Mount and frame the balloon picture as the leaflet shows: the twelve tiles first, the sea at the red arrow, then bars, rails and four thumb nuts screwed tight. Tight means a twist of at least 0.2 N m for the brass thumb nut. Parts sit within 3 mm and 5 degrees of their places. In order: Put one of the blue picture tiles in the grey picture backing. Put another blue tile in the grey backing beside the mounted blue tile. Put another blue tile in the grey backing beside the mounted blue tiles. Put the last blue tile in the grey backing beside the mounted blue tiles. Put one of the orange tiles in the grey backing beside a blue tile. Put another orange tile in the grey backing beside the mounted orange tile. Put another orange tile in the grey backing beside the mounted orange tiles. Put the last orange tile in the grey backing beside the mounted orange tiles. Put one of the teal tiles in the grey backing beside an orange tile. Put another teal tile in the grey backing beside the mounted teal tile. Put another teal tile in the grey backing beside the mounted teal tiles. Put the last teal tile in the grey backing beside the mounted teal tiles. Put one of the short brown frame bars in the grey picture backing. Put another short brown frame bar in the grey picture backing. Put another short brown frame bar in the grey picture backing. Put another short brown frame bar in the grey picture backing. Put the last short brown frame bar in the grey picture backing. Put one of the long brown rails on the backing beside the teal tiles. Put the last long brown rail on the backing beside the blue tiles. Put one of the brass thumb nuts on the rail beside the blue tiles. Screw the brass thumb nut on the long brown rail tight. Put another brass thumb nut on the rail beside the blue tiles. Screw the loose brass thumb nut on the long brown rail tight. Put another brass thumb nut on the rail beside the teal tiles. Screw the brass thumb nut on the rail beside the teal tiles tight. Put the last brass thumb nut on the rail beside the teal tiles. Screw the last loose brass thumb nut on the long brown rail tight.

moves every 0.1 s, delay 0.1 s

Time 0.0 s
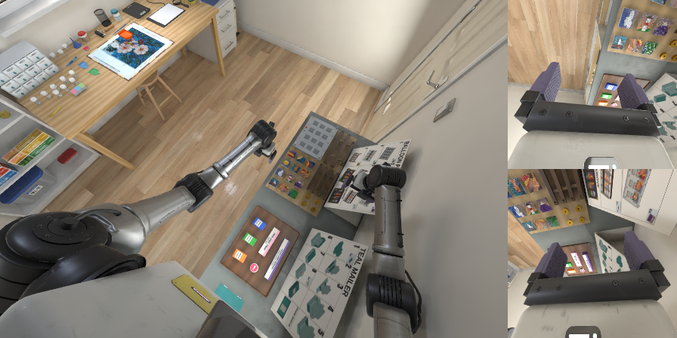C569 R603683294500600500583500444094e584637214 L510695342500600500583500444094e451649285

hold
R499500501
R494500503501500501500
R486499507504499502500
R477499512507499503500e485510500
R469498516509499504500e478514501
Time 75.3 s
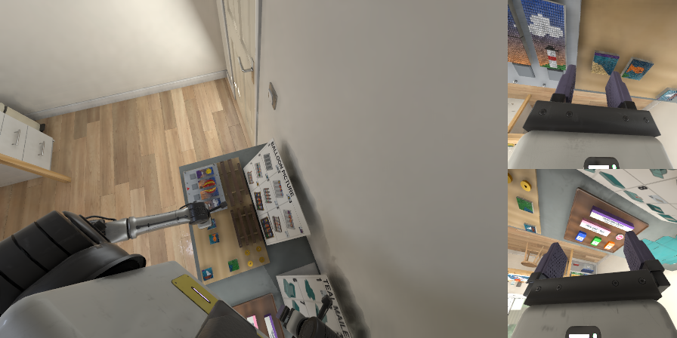C569 R531683188483598487579506439094e490635129 L446730270500600500531500405050e379643248

L502515492
hold
hold
hold
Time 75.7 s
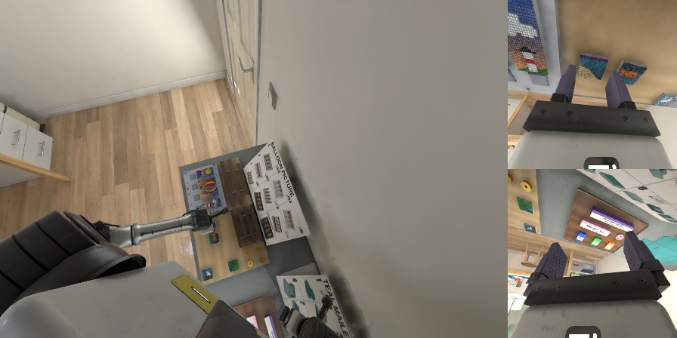C569 R531683188483598487579506439094e490635129 L446734268500600500531500405050e381644246

L500509501
L500517501
L500519500
L500515499
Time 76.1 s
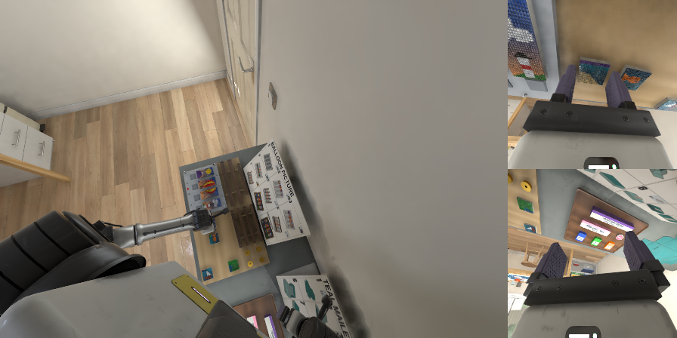C569 R531683188483598487579506439094e490635129 L447739268500600500531500405050e383646246

L499509499
L500503500
hold
hold
L500500500500500500460
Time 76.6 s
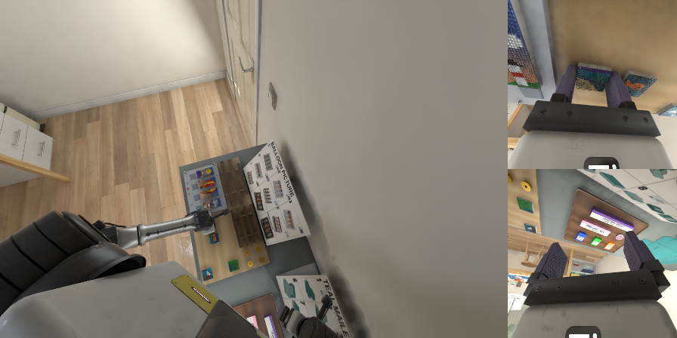C569 R531683188483598487579506439094e490635129 L446742268500600500531500405050e385647246

L500500500500500500460
L500500500500500500460
L500500500500500500460
L500498500500500500490
L500488500500500500490
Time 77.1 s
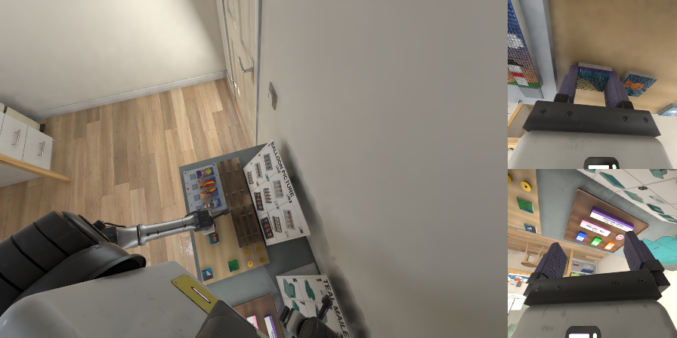C569 R531683188483598487579506439094e490635129 L446742268500600500531500405044e384647246

L499478503500500500490
L492471516
L485470531
L478479545
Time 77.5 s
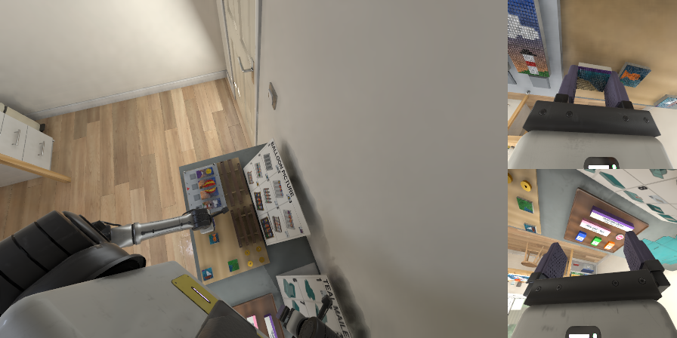C569 R531683188483598487579506439094e490635129 L445732272500600500531500405044e378642250

L475491553
L474498557500501500500
L473499558
L472500558
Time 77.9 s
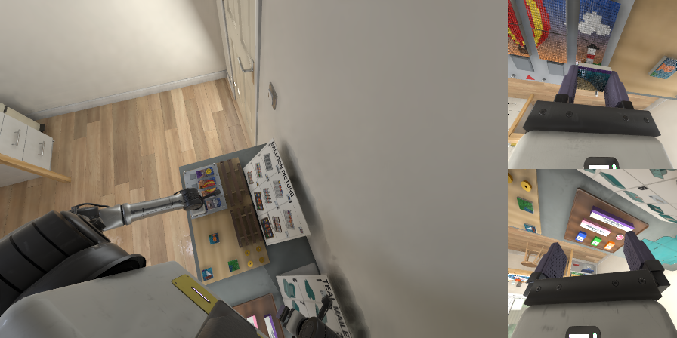C569 R531683188483598487579506439094e490635129 L434729294500600500530500405044e374636264

L472500557
L474500556500501500500
L474501555
L477505548
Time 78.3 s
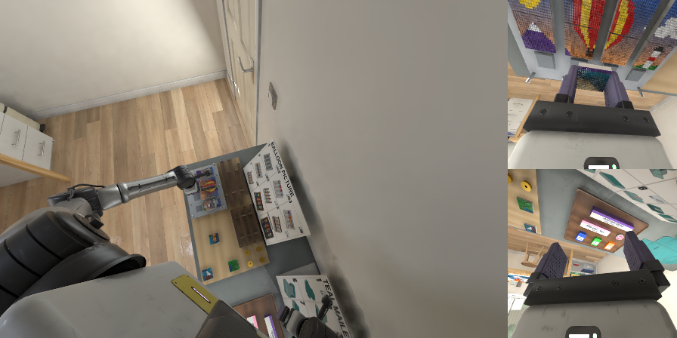C569 R531683188483598487579506439094e490635129 L423729317500600500529500404044e375632276

L481509539
L489514523
L496516509
L500511500
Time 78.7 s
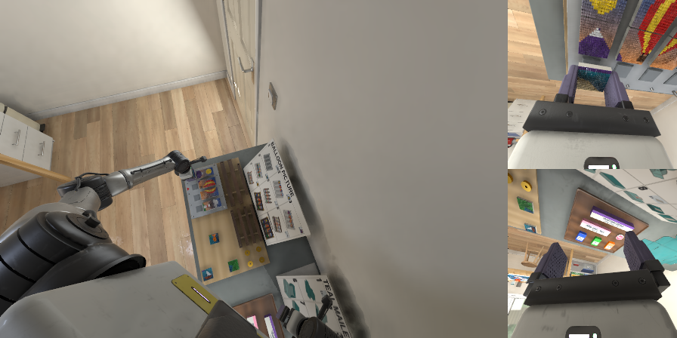C569 R531683188483598487579506439094e490635129 L417733331500600500530500404044e381634281

L500505498
hold
L500500500
hold
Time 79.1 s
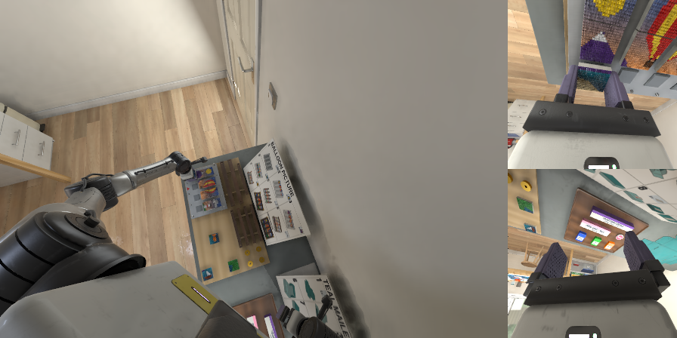C569 R531683188483598487579506439094e490635129 L417735331500600500529500404044e381635280

hold
L500501500
L500502500
L500503500
L500504500
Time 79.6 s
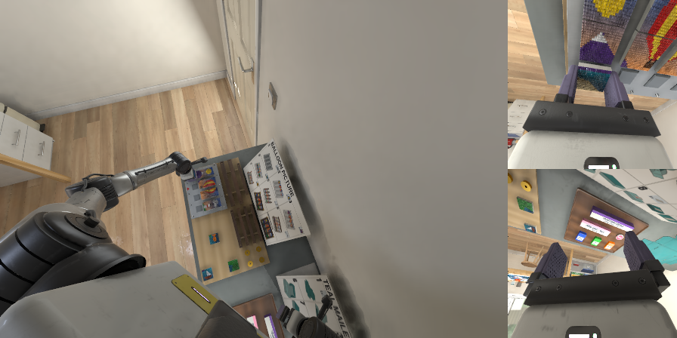C569 R531683188483598487579506439094e490635129 L417736331500600500529500404044e382635280

L500505500
L501504500
L501504500
L500504500
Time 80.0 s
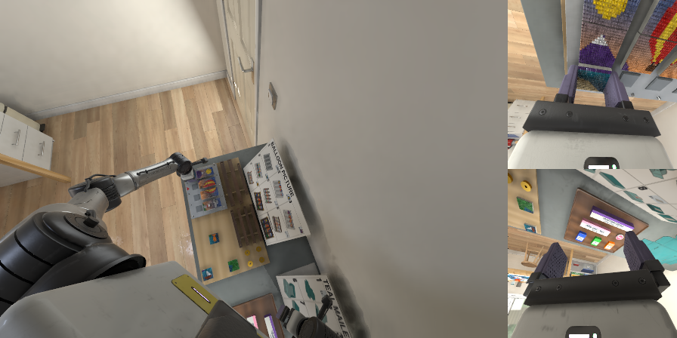C569 R531683188483598487579506439094e490635129 L417738331500600500529500404044e383636280

L500504500
L500503500
L500503500
hold
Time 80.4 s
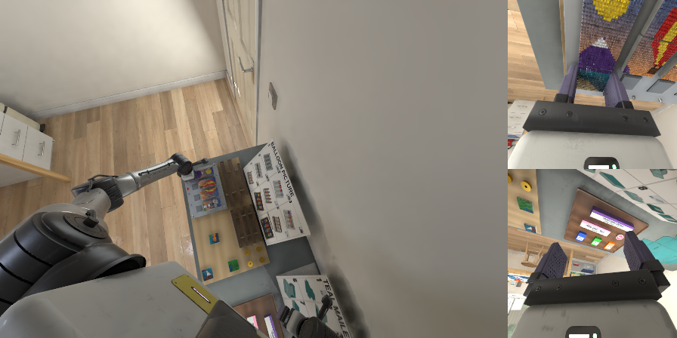C569 R531683188483598487579506439094e490635129 L417739331500600500529500404044e384637280

hold
L500500500
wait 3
L500500500500500500514
L500500500500500500506
hold
hold
L500499500
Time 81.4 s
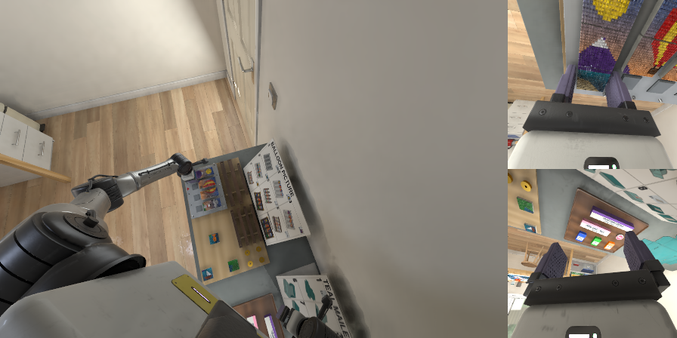C569 R531683188483598487579506439094e490635129 L417739331500600500529500404050e384637280

L500490500
L500479498500499500500
L504475481500493500500
L510479459500484500500
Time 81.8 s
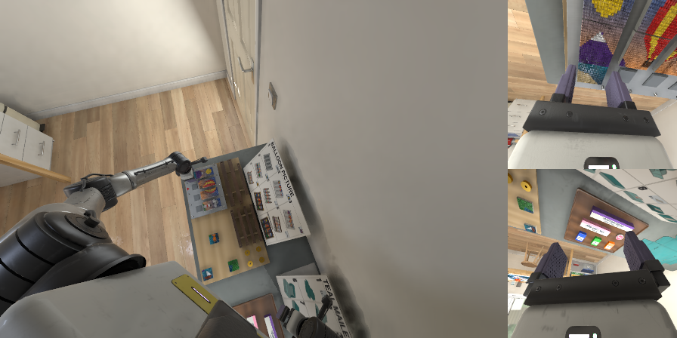C569 R531683188483598487579506439094e490635129 L417732329500600500533500406050e378633279

L516488440500478500500
L517495435500475500500
L518499433500474500500
L518501433499474500500
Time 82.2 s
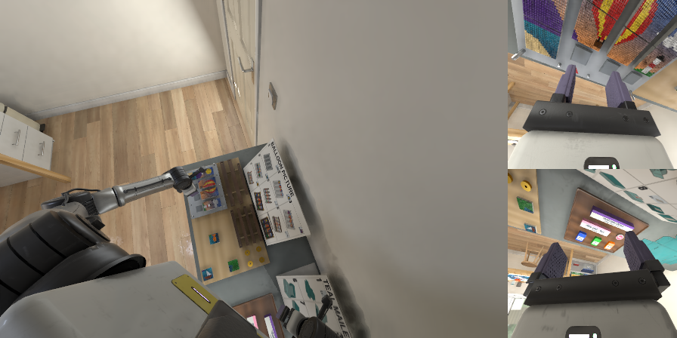C569 R531683188483598487579506439094e490635129 L424728303500600500562501422050e371634263

L518501433500475499500
L517501434500475499500e505511438
L517501434500474500500
L518501434500474500500
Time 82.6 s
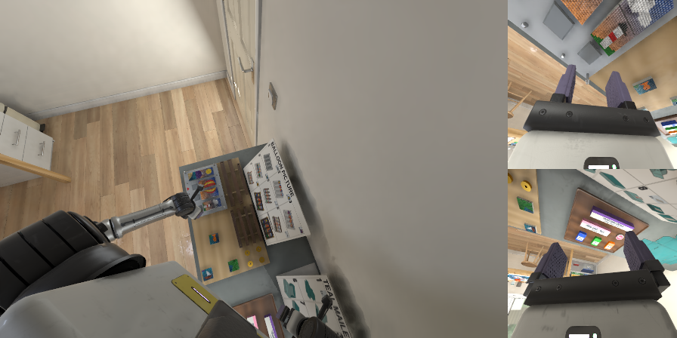C569 R531683188483598487579506439094e490635129 L431728276500600500586500449050e373638239

L518500434500475500500
L516500435500475500500
L517500434500475500500
L517501434500474500500
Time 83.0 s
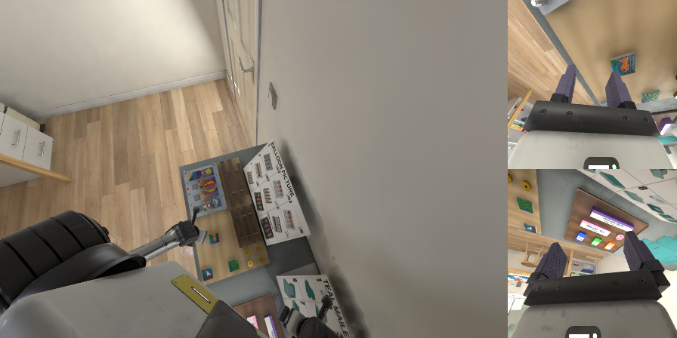C569 R531683188483598487579506439094e490635129 L438729249500600500599500483050e381638211

L517500434500474500500
L517500436500475500500
L516503441500478500500
L514506448500481500500
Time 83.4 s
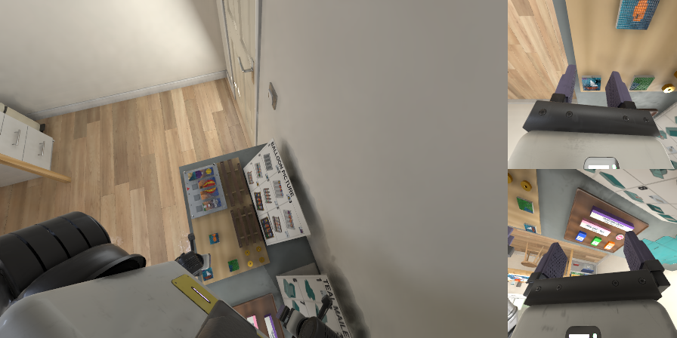C569 R531683188483598487579506439094e490635129 L445729223500600500598500518050e396630185

L509511466500487500500e523491478
L504515483500493500500
L501513497
hold
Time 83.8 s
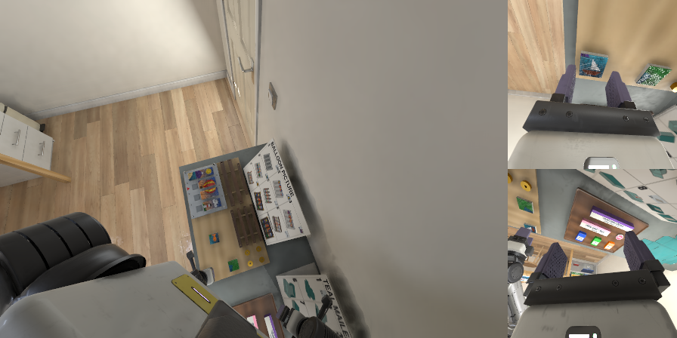C569 R535681189483598487580506440094e495633129 L451732213500600500595500532050e407626178

hold
hold
L499508500
L499517500
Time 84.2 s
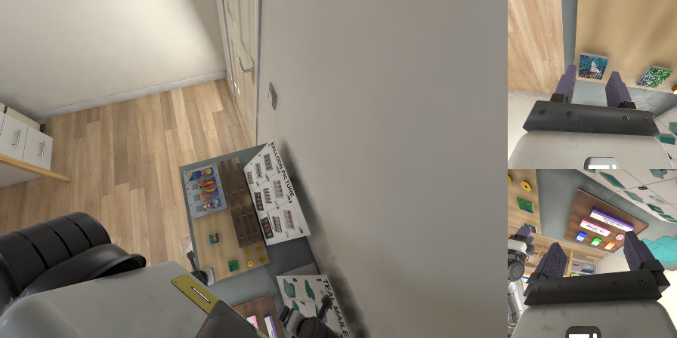C569 R535681188483598487580506440094e495633129 L451733213500600500595500532050e407627178

L500520500
L501515500
L500509500
hold
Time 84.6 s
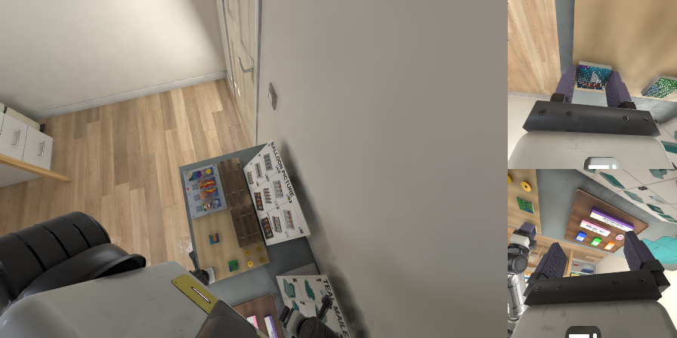C569 R535681188483598487580506440094e495633129 L451739213500600500595500532050e409630181

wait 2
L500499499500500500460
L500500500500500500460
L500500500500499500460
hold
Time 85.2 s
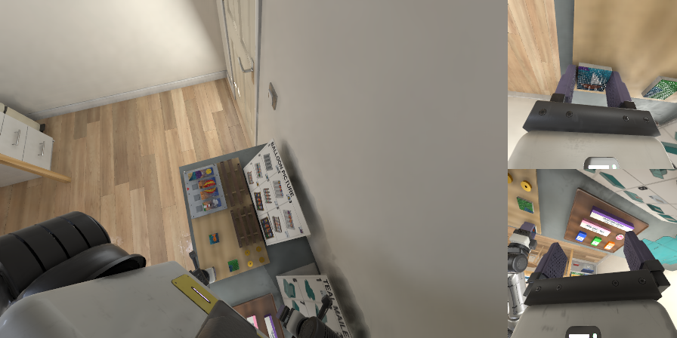C569 R535681188483598487580506440094e495633129 L451739213500600500595500532049e409630181

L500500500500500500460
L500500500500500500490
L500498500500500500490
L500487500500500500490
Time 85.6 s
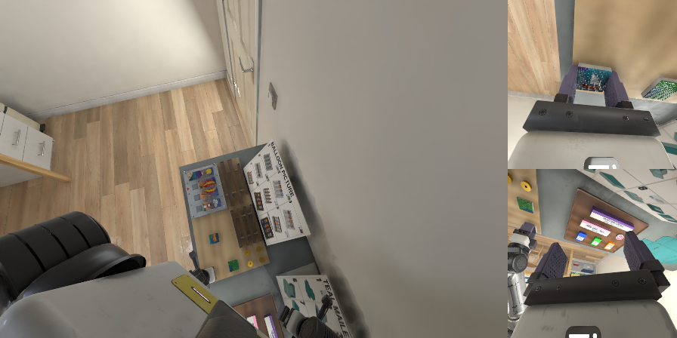C569 R535681189483598487580506440094e495633129 L451739213500600500595500533044e409630181

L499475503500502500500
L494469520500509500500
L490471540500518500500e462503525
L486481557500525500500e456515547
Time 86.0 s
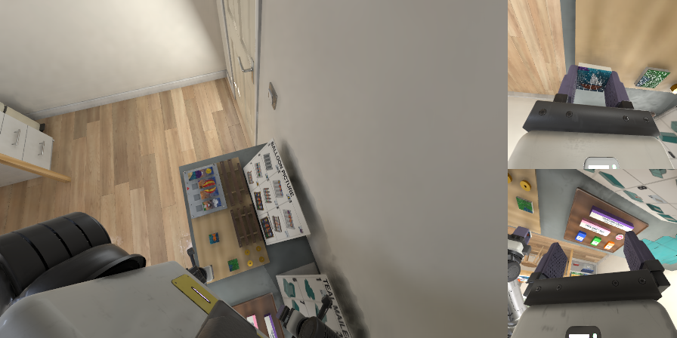C569 R535681188483598487580506440094e495633129 L449728220500600500598500521045e401627183

L484492565500528500500e458521562
L483499568500529500500
L483500568500530500500
L483500567500530500500
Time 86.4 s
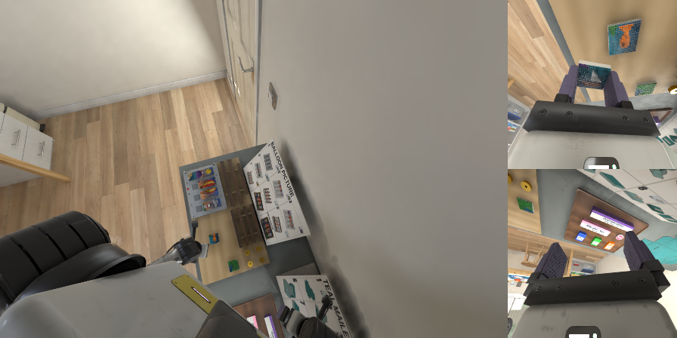C569 R531683188483598487579506439094e490635129 L438729248500600500598500479044e381637211

L483500567500530500500
L483500567500529500500
L483500567500529500500
L483500567500529500500
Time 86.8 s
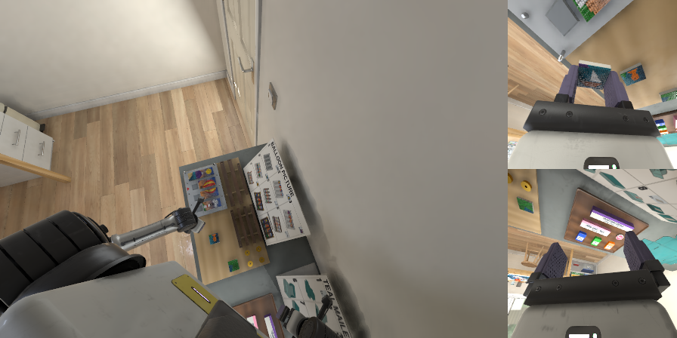C569 R531683188483598487579506439094e490635129 L431729275500600500580500440044e372638241

L483500567500529500500
L483500567500529500500
L484500565500529500500
L485503558500526500500
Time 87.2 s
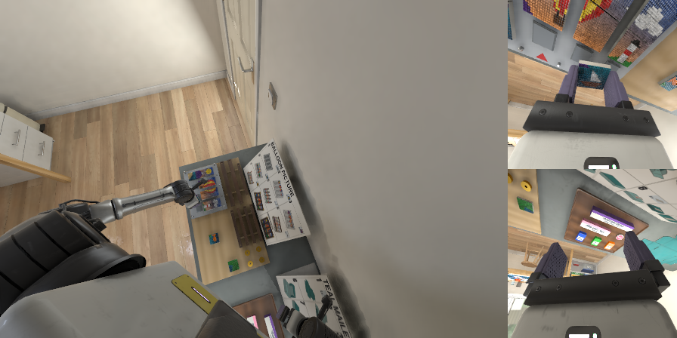C569 R531683188483598487579506439094e490635129 L425729303500600500549500413044e371633266

L487508548500522500500
L492515530500514500500
L498517512500506500500
L500513501
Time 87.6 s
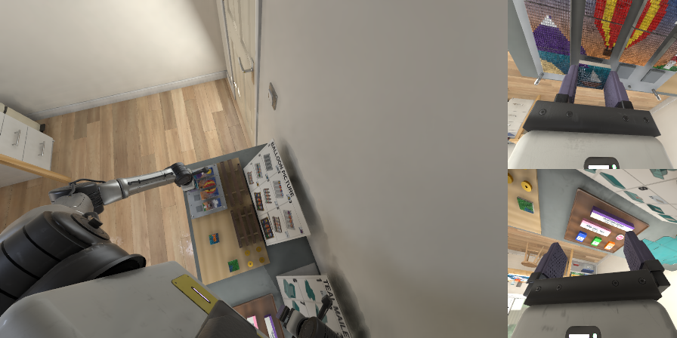C569 R531683188483598487579506439094e490635129 L421734316500600500529500404044e376633275

L500505499
hold
hold
hold
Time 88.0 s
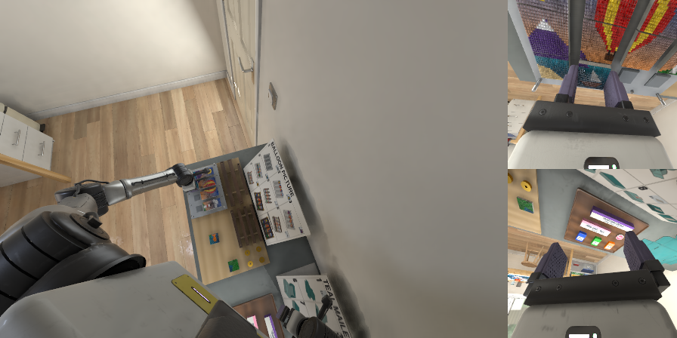C569 R531683188483598487579506439094e490635129 L421735316500600500529500404044e377634275

hold
L500499500
hold
L500498500
L501499500
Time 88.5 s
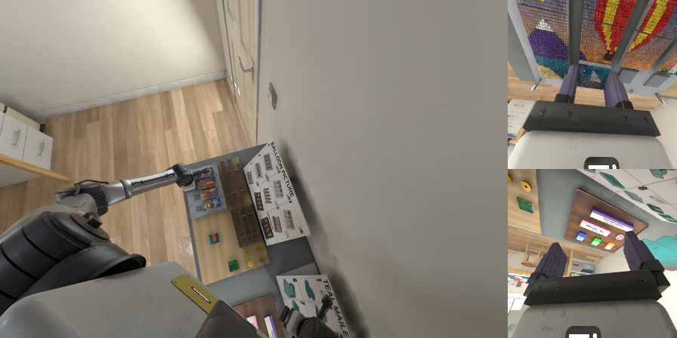C569 R531683188483598487579506439094e490635129 L421735316500600500529500404044e376634275

L501501500
L500503500
L499503500
L500503500
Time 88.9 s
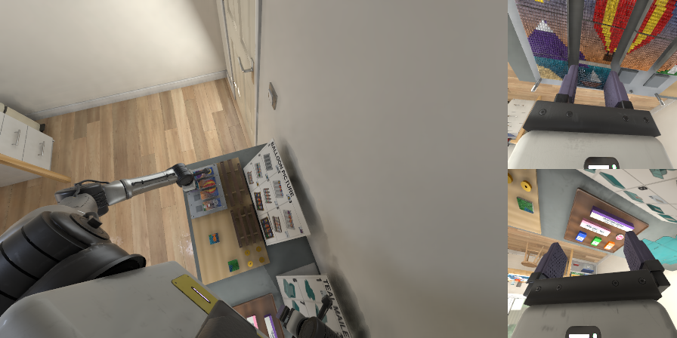C569 R531683188483598487579506439094e490635129 L421735316500600500529500404044e377634275

L501503500
L501504500
L500504500
L500504500
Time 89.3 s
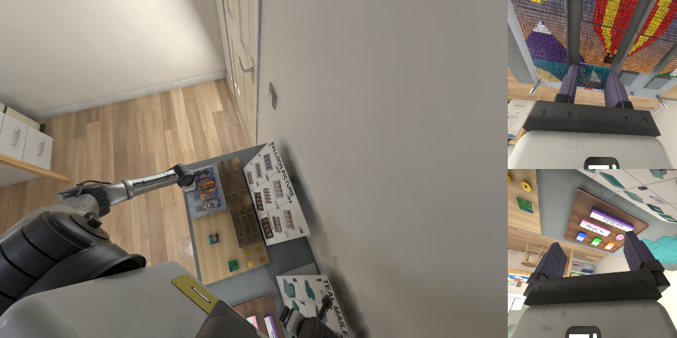C569 R531683188483598487579506439094e490635129 L421737316500600500529500404044e378635275

hold
hold
L500500500500500500500
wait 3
L501500500500500500514
L500500500500500500507
hold
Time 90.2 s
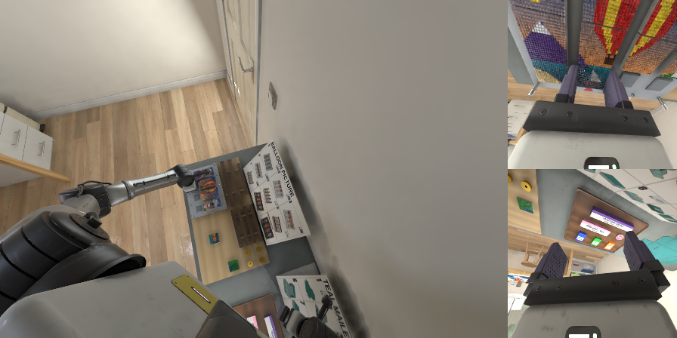C569 R531683188483598487579506439094e490635129 L421737316500600500529500404044e378635275

L500500500
hold
L500492499
L501482497
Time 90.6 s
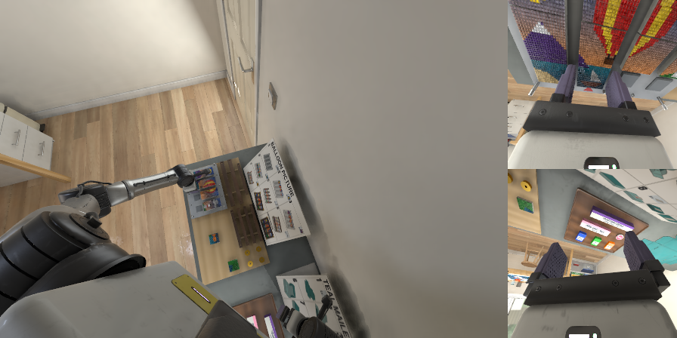C569 R531683188483598487579506439094e490635129 L421737316500600500529500404051e377635275

L507478484500501501500
L516482465
L524490449499501500500
L526496443
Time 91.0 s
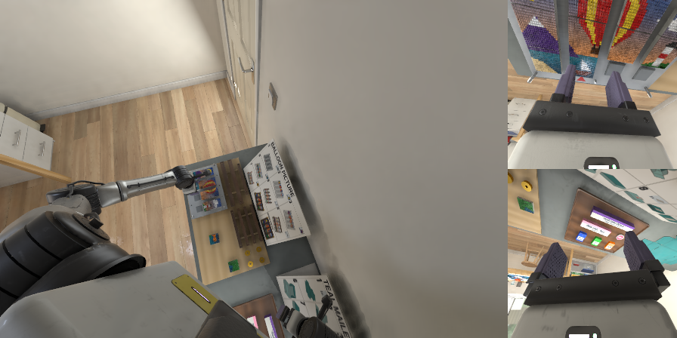C569 R531683188483598487579506439094e490635129 L426729307500600501529501404051e372632271

L527499443500501500500
L527500443500501500500
L527501443
L527501443500501500500
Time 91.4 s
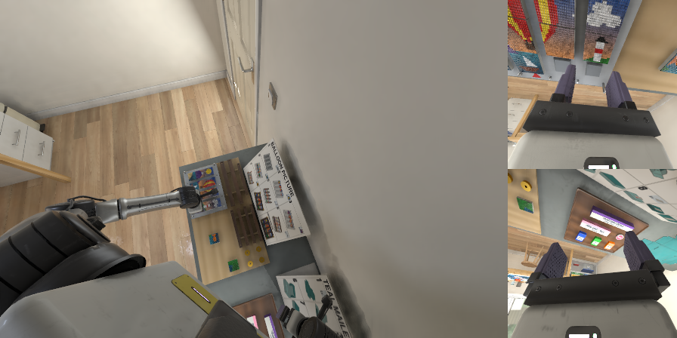C569 R531683188483598487579506439094e490635129 L436728284500600500527500404051e374637259

L527501444
L526501445500501500500
L523503450
L519507458500501500500
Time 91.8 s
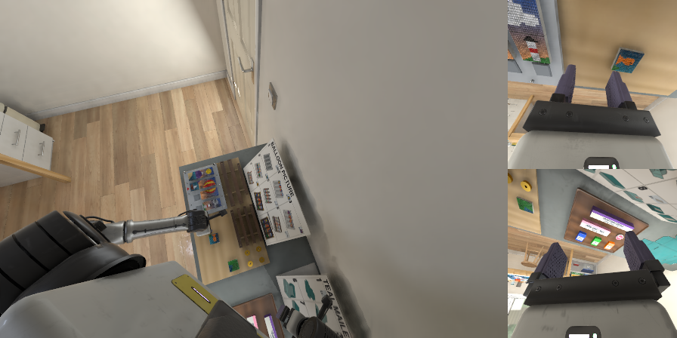C569 R531683188483598487579506439094e490635129 L447729261500600500526500404051e379643245

L512512474
L506515488
L502511498
L500505500
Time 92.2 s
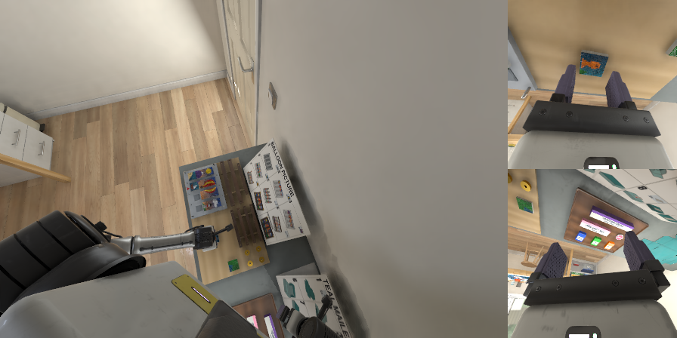C569 R531683188483598487579506439094e490635129 L452734252499600500526501403051e383646240

hold
hold
L499508500
L499516500
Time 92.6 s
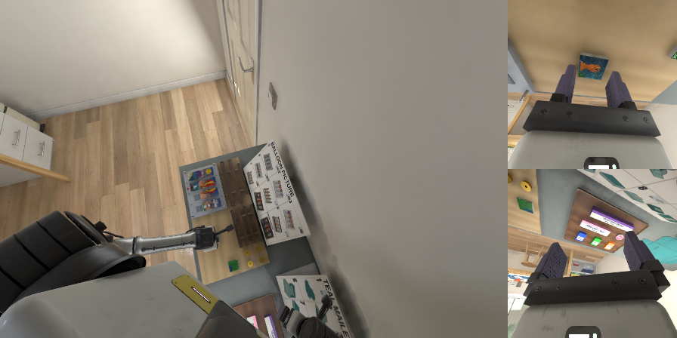C569 R531683188483598487579506439094e490635129 L452734252500600500526500403051e383646240

L500519500
L500515500
L500509500
hold
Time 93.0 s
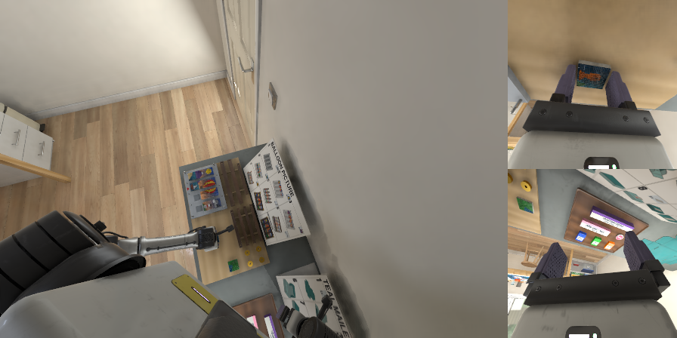C569 R531683188483598487579506439094e490635129 L451741251500600500526500403051e386648240

hold
hold
L500500500500500500460
L500500500500500500460
L500500500500500500460
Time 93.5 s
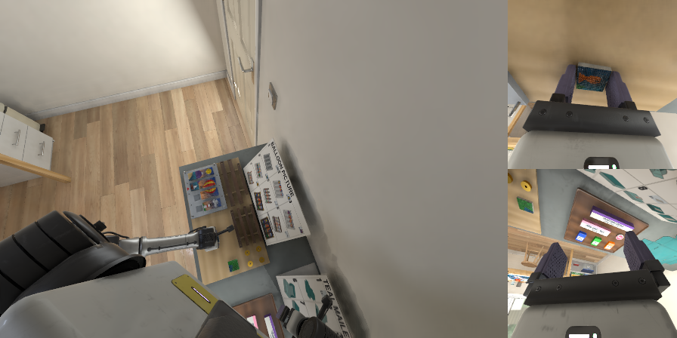C569 R531683188483598487579506439094e490635129 L451742251500600500526500403046e386648240

L500500500500500500460
L500500500500500500490
L500500500500500500490
L500498500500500500490
L500486500
